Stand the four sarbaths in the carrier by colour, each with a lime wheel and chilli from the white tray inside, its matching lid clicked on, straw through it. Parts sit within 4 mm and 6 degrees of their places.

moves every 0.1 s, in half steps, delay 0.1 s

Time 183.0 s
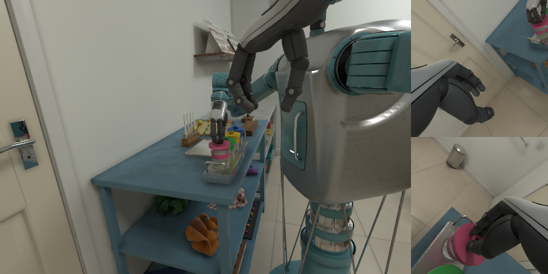C516 R507558438500600500463500407011t515529624i521552625m504557626e535542521 L519512330500600500586500449034t515478624i521429625m505428626e590498279

R503506492499500504500
R504510491500500507500
R503516495
R503514500
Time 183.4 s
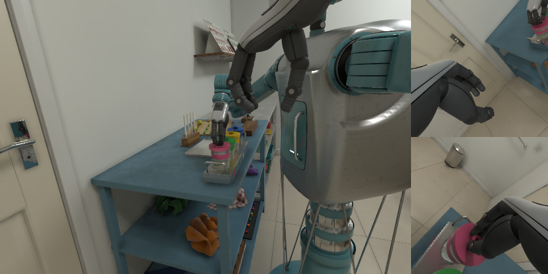C516 R508560436496600500463498407011t515529624i521552625m504557626e535543521 L519512330500600500586500449034t515478624i521429625m505428626e590498279

R499510502t500512497m500492496
Rt500511497
R500500500
hold
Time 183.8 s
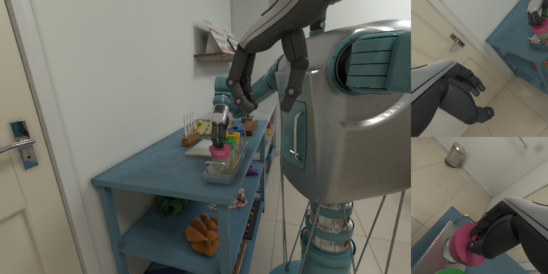C516 R507561436496600500463498407011t515529624i521552625m504557626e537544521 L519512330500600500586500449034t515478624i521429625m505428626e590498279

hold
R500506500
R500512500
R500518500
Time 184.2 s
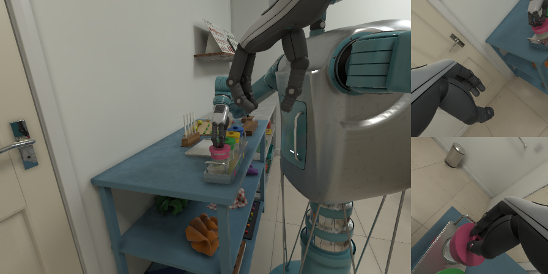C516 R508562436496600499463498407011t515529624i521552625m504557626e537544521 L519512330500600500586500449034t515478624i521429625m505428626e590498279

R500524500t500513497m501492496
R499524502t501515497i499492497m500494498
Rt502516496i499491496m500493497
R500516500
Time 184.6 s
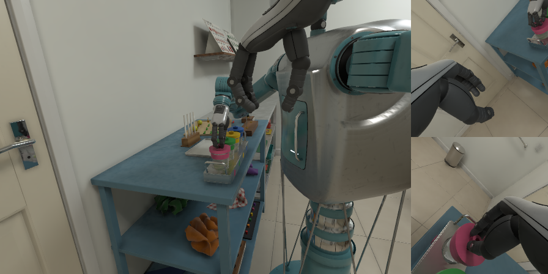C516 R508562436496600500463498407011t515529624i521551625m504557626e537544521 L520512330500600500586500449034t515478624i521429625m505428626e590498279

R499504502i500490496
R499494502
R500486500
R503486500t501514496i499494497
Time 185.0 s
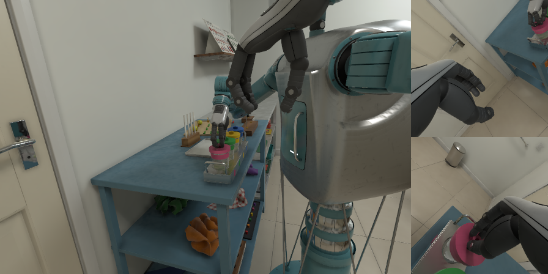C516 R507561436497600500463499407009t515529624i522549624m503557626e536544521 L519512330500600500586500449034t515478624i521429625m505428626e590499279

R500492500t501511497i499496498m501493497
hold
hold
hold
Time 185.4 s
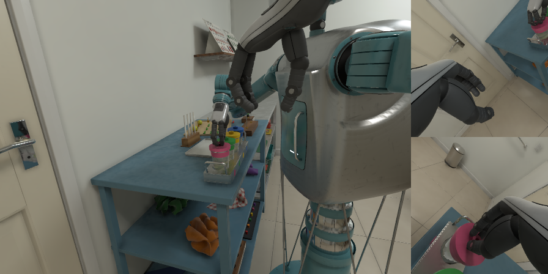C516 R507560436496600500463498407010t515529624i522550624m503557626e536543521 L519512330500600500586500449034t515478624i521429625m505428626e590498279

R500506500t500508498i499496499m501495498
R498514499t500502500i500499500m500499500
Rt500499500i500501500m500501500
Rt500499500
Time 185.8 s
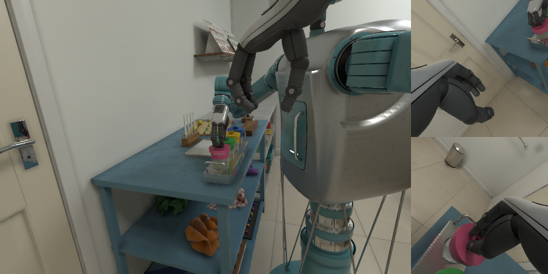C516 R507562436496600500463498407011t515528624i522551625m503558626e537544521 L519512330500600500586500449034t515478624i521429625m505428626e590498279

Rt500498499i500502499m500502499
R500496500t500498500i500503500m500502500
R500480500t500494500i500510500m500508499
R500464500t500491500i500519500m500512499
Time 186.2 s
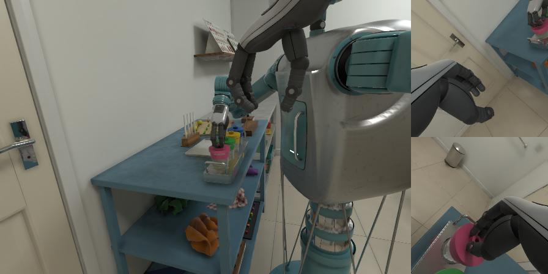C516 R507561436496600500463498407016t515526624i522553624m503560626e536544521 L519512330500600500586500449034t515478624i521429625m505428626e590498279

R500458500t500494500i500516500m501510499
R500464500t500498500i499511501
R500478500t500503500
Rt500503500
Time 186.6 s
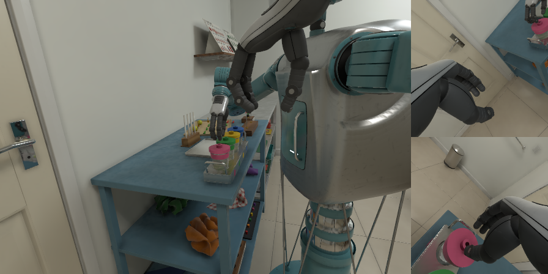C516 R507553436496600500463498407036t515520624i521571625m504571625e532540520 L519512330500600500586500449034t515478624i521429625m505428626e590498279

hold
hold
hold
hold
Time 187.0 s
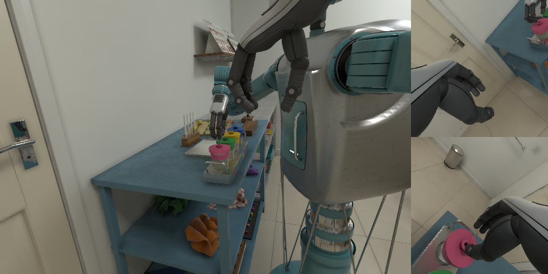C516 R507552436496600500463498407034t515522624i521571626m504571625e532540520 L519512330500600500586500449034t515478624i521429625m505428626e590498279

R491498523500504500500t500504500i500495500m500495500
R479496551498508499500
R470496579497514500500t500504500i500495500
R464496594496518502500t500499500i500499500m500501500
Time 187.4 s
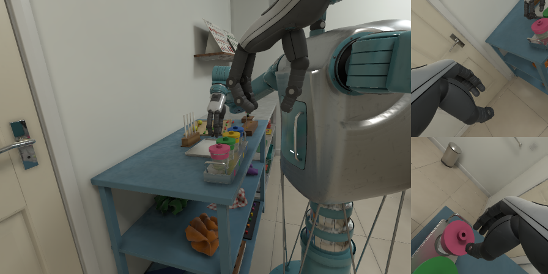C516 R504552443497600499459498409027t515525624i521567626m504567625e535538524 L519512330500600500586500449034t515478624i521429625m505428626e590498279

R461494602498522503500t500504499i500497499m500499500
R460494603499524502500t500501500i500499500
R460494606497524500500i500498500m500499500
R460494606496526502500t500505499i500495499m500498499
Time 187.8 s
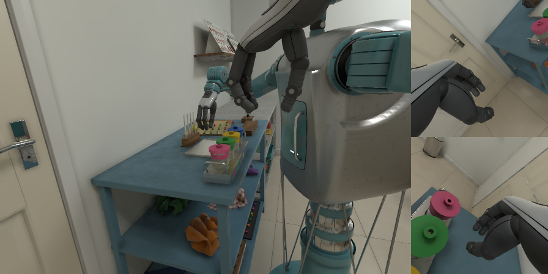C516 R496551465495600497444495417023t515528624i521565625m504566625e550530538 L519512330500600500586500449034t515478624i521429625m505428626e590498279

R458494605498526503500t500500501i500501500m500499500
R460494603498526503500t500502500i500499500
R460494603496528502500t500505499i500498499m500498500
R460494603496528502500t500499500i500501500m500500501
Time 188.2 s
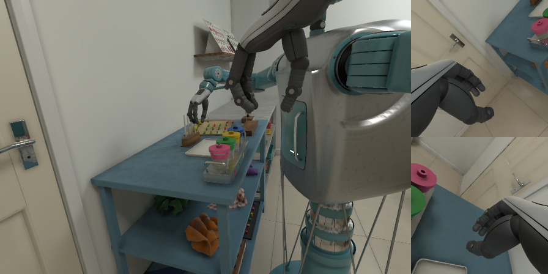C516 R486549491492600495428491432019t515530624i521563625m504565625e566515547 L519512330500600500586500449034t515478624i521429625m505428626e590498279

R458494605496526502500
R460494606499526502500t500497501m500501500
R461494605499524502500
R460494603498524503500
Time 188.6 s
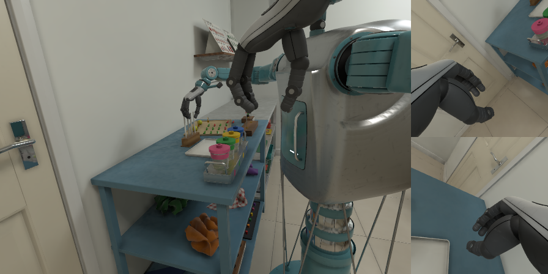C516 R477548513490599495416489447022t515528624i521565625m504565625e570509548 L519512330500600500586500449034t515478624i521429625m505428626e590498279

R461496602496522502500
R463496596499520502500
R469496576500514500500
R478498553500510500500
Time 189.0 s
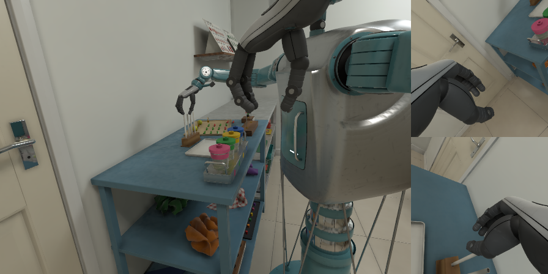C516 R470547532488599494410487458022t515529624i521565625m504565625e567513548 L519512330500600500586500449034t515478624i521429625m505428626e590498279

R489500526
hold
R500498500
hold
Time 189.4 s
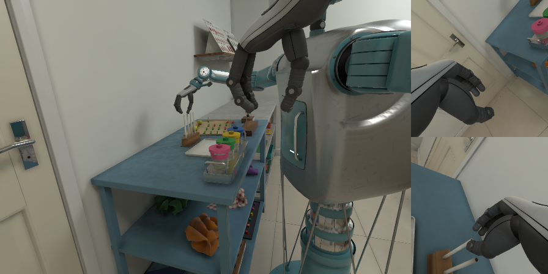C516 R468546537488599494409486461022t515529624i521565625m504565625e564516546 L519512330500600500586500449034t515478624i521429625m505428626e590498279

R500502500
R499516502
R499530502502500501500
R499534502
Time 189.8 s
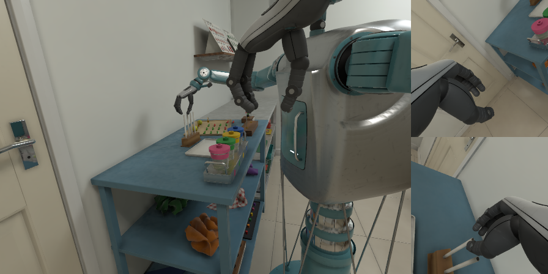C516 R467549537488599494409487461022t515529624i521565625m504565625e564516546 L519512330500600500586500449034t515478624i521429625m505428626e590498279

R500530500
R500524500
R500518500
R500510500
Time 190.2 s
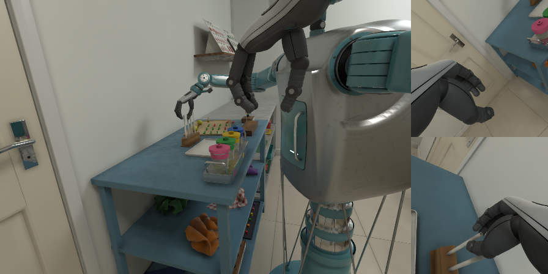C516 R467555537487599495409486461022t515529624i521565625m504565625e565518546 L519512330500600500586500449034t515478624i521429625m505428626e590498279

hold
hold
hold
Rt500506500i500496500m500496500
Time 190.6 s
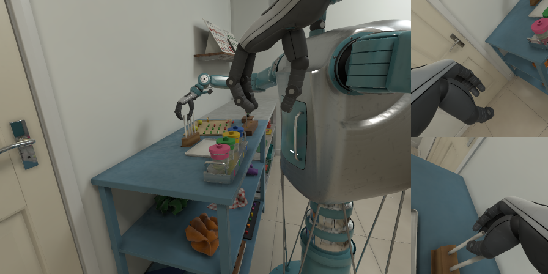C516 R467555537487599495409486461022t515529624i521565625m504565625e565518546 L519512330500600500586500449034t515478624i521429625m505428626e590498279

hold
Rm500496500
Rt500505500i500496500m500496500
Rt500504500i500496500m500496500
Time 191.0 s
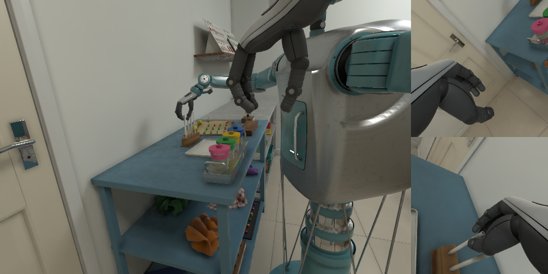C516 R467555537487599495409486461012t515534624i521561625m504561625e565518546 L519512330500600500586500449034t515478624i521429625m505428626e590498279

Rt500504500i500496500m500496500
Rt500505500i500496500m500495500
Ri500496500m500495500
Rt500505500i500496500m500495500
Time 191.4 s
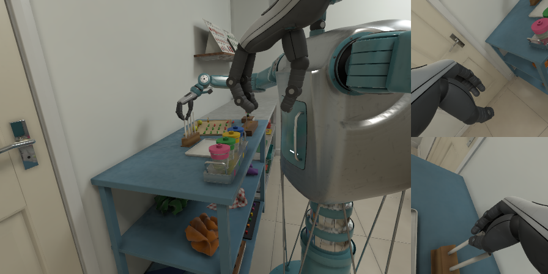C516 R467555537487599495409486461003t515539625i521556625m504557625e565518546 L519512330500600500586500449034t515478624i521429625m505428626e590498279

Rt499500500i500495500m500501500
Rt500503499i500499500m500499499
Rt500505498i500499499m500498499
Rt500506498m500497499
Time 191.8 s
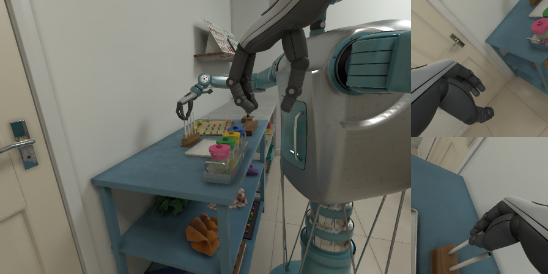C516 R467555537487599495409486461000t516540625i521553626m504556626e565518546 L519512330500600500586500449034t515478624i521429625m505428626e590498279

Ri500499499m500496499
R500490500
R500474500
R501452496
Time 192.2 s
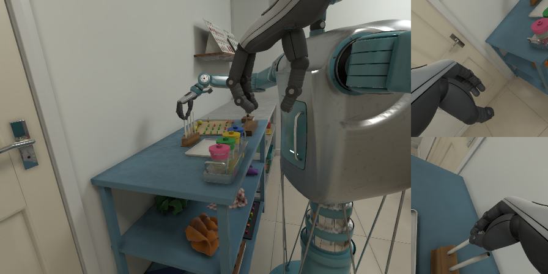C516 R467553537487599495409486461000t516541624i521553625m504555626e565518546 L519512330500600500586500449034t515478624i521429625m505428626e590498279

R502432490500496500500
R512428469500488500500
R525442437500482500500
R535458415500478500500e517472507
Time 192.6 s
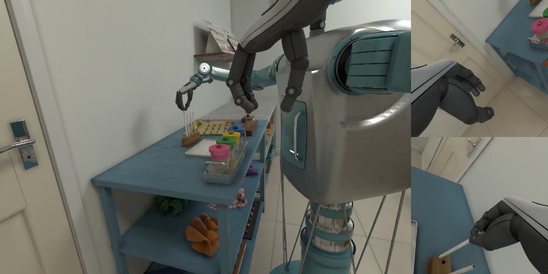C516 R470539530488599494412486454000t516541624i521553625m504555626e565514547 L519512330500600500586500449034t515478624i521429625m505428626e590498279

R537468404500476500500e515474506
R537472401497474500500
R537476401497472500500
R537476401498470499500
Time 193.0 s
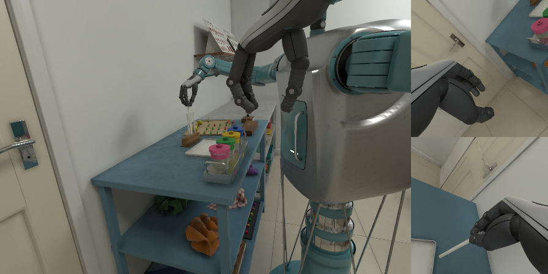C516 R478533509489599492422486439000t516541624i521553625m504555626e566510548 L519512330500600500586500449034t515478624i521429625m505428626e590498279

R537478401498470499500
R537478401500470500500
R539478403500468500500
R539478403498468499500
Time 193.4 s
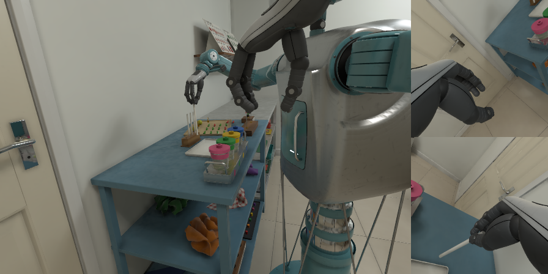C516 R486529490490599490436486424000t516541624i521553625m504555626e561515546 L519512330500600500586500449034t515478624i521429625m505428626e590498279

R537480401498470499500
R537480401498470499500
R537478401498472499500
R538480400498472499500
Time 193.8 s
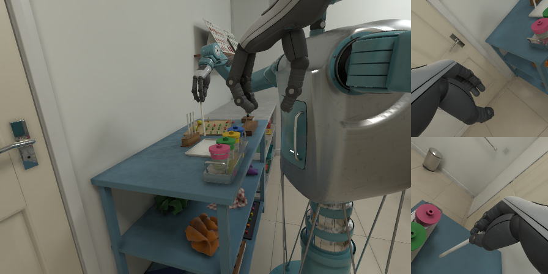C516 R494524469493599488454486412000t516541624i521553625m504555626e548520541 L519512330500600500586500449034t515478624i521429625m505428626e590498279

R538482400500474500500
R536486403500476500500t498504499
R534490409497478500500
R528500425497482500500
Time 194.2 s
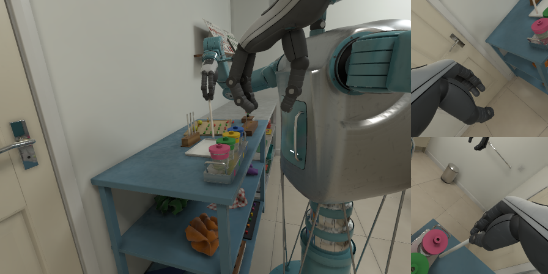C516 R502521448496599487472487405000t516541624i521553625m504555626e531522530 L519512330500600500586500449034t515478624i521429625m505428626e590498279

R519510448498488499500
R511512471498494499500
R505506489
hold
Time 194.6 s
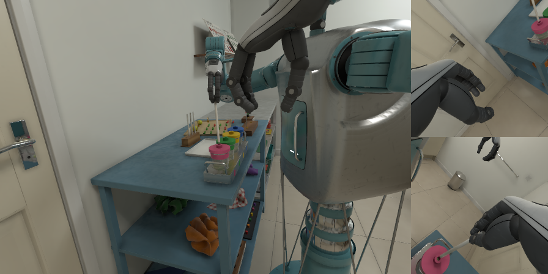C516 R506522438497599486479486403000t516541625i521553625m504555626e524523522 L519512330500600500586500449034t515478624i521429625m505428626e590498279

R500500500500500500500
hold
R499504502
R500512507
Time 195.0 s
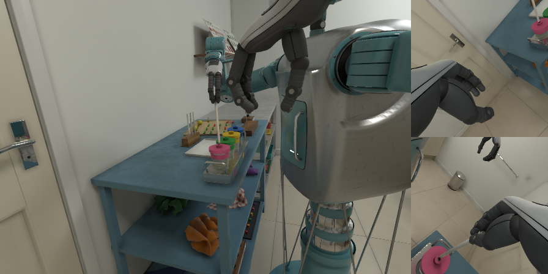C516 R506522438497599486479486403000t516541625i521553625m504555626e524523522 L519512330500600500586500449034t515478624i521429625m505428626e590498279

R499518509
R499520504
R500516500
R500508500
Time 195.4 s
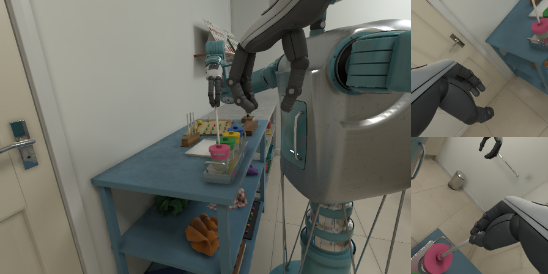C516 R506526439497599486479486403000t516541625i521553625m504555626e526525523 L519512330500600500586500449034t515478624i521429625m505428626e590498279

hold
hold
R508524506495500507500
R515550513489500512500
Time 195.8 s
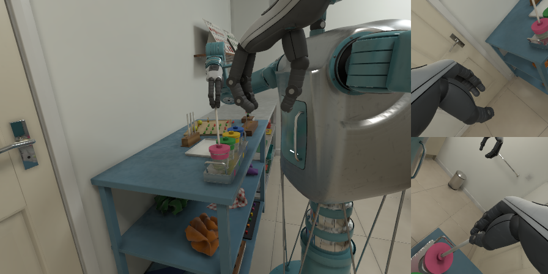C516 R506527439496599486479485403000t516541625i521553625m504555626e526526524 L519512330500600500586500449034t515478624i521429625m505428626e590498279

R517566514488500514500
R513572509488500514500
R506572499
R499568494
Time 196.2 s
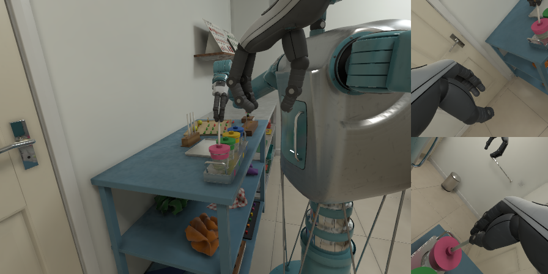C516 R509541441487597477481475405000t516541625i521553625m504555626e542534532 L519512330500600500586500449034t515478624i521429625m505428626e590498279

R496554495
R498538496
R497516493509500494500
R492496490517500490500
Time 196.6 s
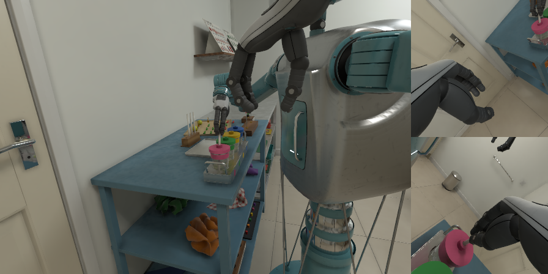C516 R508552440487597478481476405000t516541625i521553625m504555626e548539532 L519512330500600500586500449034t515478624i521429625m505428626e590498279

R491490489521500488500
R494492488518500488500
R498504496505500496500
R502516504495500504500
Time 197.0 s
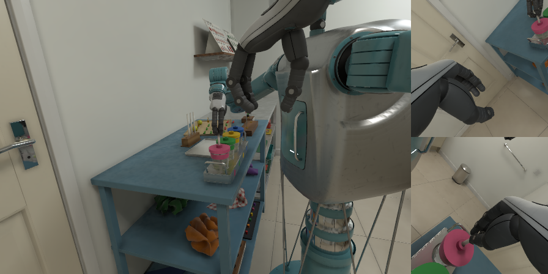C516 R507550438495599490480490403000t516541625i521553625m504555626e536538525 L519512330500600500586500449034t515478624i521429625m505428626e590498279

R504514505
hold
hold
hold
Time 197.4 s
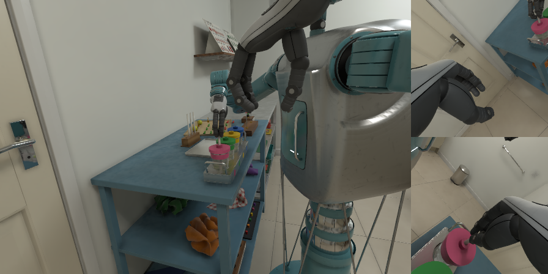C516 R507552438493599488480487403000t516541625i521553625m504555626e539539527 L519512330500600500586500449034t515478624i521429625m505428626e590498279

R499506502t499503499m500497499
R500510500t500501500i500499500m500499500
R500510500t500499500i500501500m500501500
Rt500498500i500502500m500502500
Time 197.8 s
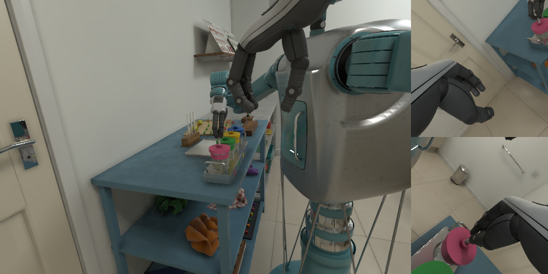C516 R507554438493599488480487403000t516541625i521553625m503555626e540539527 L519512330500600500586500449034t515478624i521429625m505428626e590498279

R502484501t500498500i500503500m500502500
R499458504t500497500i500503500m500503500
R495438521500508500500t500493500i500506500m500506500
R490436542498516499500t500488499i500511500m500510499
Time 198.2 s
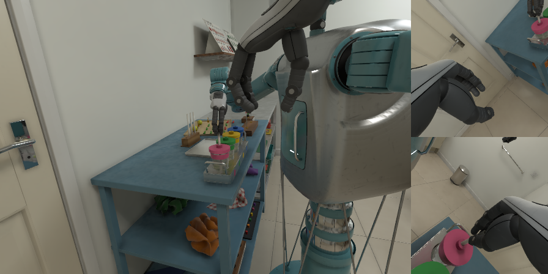C516 R507548439493599488479487403004t516538625i521556625m503558626e538538527 L519512330500600500586500449034t515478624i521429625m505428626e590498279

R484456569498522499500t500490500m500508500
R479480593498526499500i500506501m501504500
R477496603498528499500
R476502605500530500500
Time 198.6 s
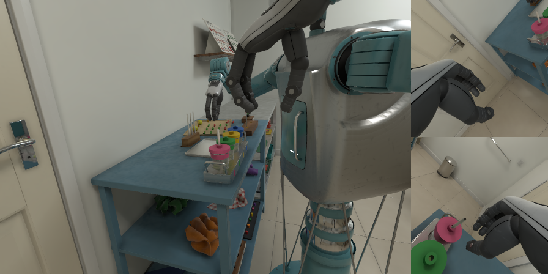C516 R503540456492599488463486408024t516528625i521566625m504567626e546529536 L519512330500600500586500449034t515478624i521429625m505428626e590498279

R474506604500532500500
R477508603500532500500
R479508593500530500500e587338526 Le500500500
R481506584500528500500e561336503
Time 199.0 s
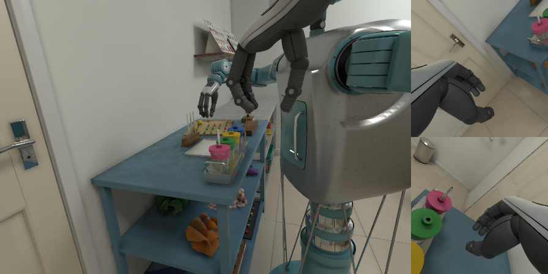C516 R498542480489599490441485421024t516527625i521566626m504566626e572502549 L519512330500600500586500449034t515478624i521429625m505428626e590498279

R477504589500532500500
R476504600500536500500
R476506605500536500500
R477506603498536499500
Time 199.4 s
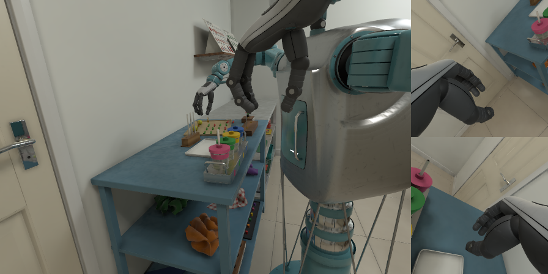C516 R493542498487599492425485436024t516527625i521566626m504566626e579485547 L519512330500600500586500449034t515478624i521429625m505428626e590498279

R477508603498536499500
R477508603501536498500
R477508603501534498500
R477508603500534500500
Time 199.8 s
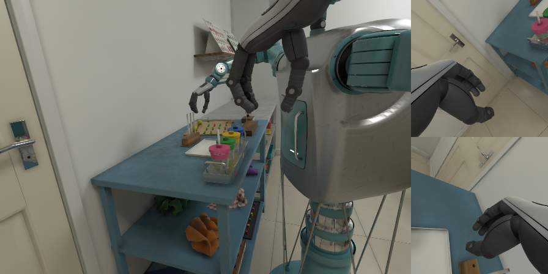C516 R487544523487599494409485461024t516527625i521566626m504566626e583481546 L519512330500600500586500449034t515478624i521429625m505428626e590498279

R475508602500532500500
R475506602500530500500
R475506602501528498500e483512503
R477506599501526498500
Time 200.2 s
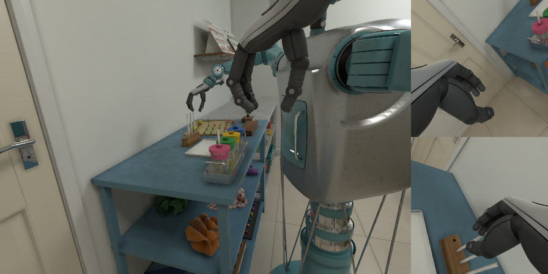C516 R482545542486599496403485480024t516527625i521566626m504566626e582483547 L519512330500600500586500449034t515478624i521429625m505428626e590498279

R481506584500522500500
R485504563500516500500
R490502539500510500500
R496502517
